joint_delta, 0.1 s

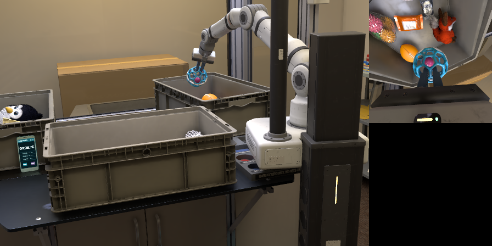R joints -24 55 55 -1 34 -154, 827 343 249, 53 23 -81, -6 97 24, 11. Torso joints 561. Base. Camera -1403 472 626, 96 -2 -28, -3 -100 -5

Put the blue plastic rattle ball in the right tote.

R501562457499478501489 B500500500
